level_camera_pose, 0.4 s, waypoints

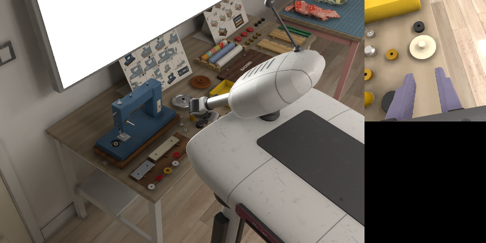R 154 1188 1356, 41 74 53, 80 0 -61, 28. Base. Camera 1266, 0 66 75, 100 0 0
R539797589541574553580500439028 B500500500

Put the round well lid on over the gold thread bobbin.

R547801600540574553580501439028
